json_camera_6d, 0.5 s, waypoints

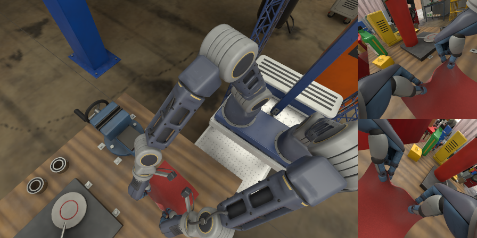R -112 256 655, 16 45 88, -62 74 -26, 0, tips 12 32 106, 14 44 106, 5 37 53, -9 36 47. L -43 314 628, -22 0 97, 79 -58 18, 0, tips 12 -32 106, 14 -43 106, 5 -38 53, -8 -36 47. Camera 1664, 3 -45 -89
{"right": {"position": [-0.112, 0.256, 0.655], "rotation": [0.771, 0.500, -0.393, -0.616, 0.742, -0.264], "gripper": 0.000, "thumb": [0.012, 0.032, 0.106], "index": [0.014, 0.044, 0.106], "middle": [0.005, 0.037, 0.053], "ring": [-0.009, 0.036, 0.047]}, "left": {"position": [-0.043, 0.314, 0.628], "rotation": [-0.567, -0.813, -0.128, 0.792, -0.582, 0.185], "gripper": 0.000, "thumb": [0.012, -0.032, 0.106], "index": [0.014, -0.043, 0.106], "middle": [0.005, -0.038, 0.053], "ring": [-0.008, -0.036, 0.047]}}

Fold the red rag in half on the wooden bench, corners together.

{"right": {"position": [-0.120, 0.264, 0.652], "rotation": [0.771, 0.500, -0.394, -0.616, 0.742, -0.265], "gripper": 0.000, "thumb": [0.013, 0.045, 0.101], "index": [0.015, 0.032, 0.101], "middle": [0.005, 0.037, 0.053], "ring": [-0.009, 0.036, 0.047]}, "left": {"position": [-0.050, 0.323, 0.625], "rotation": [-0.571, -0.810, -0.130, 0.788, -0.586, 0.187], "gripper": 0.000, "thumb": [0.013, -0.047, 0.101], "index": [0.016, -0.031, 0.101], "middle": [0.005, -0.037, 0.053], "ring": [-0.008, -0.036, 0.047]}}
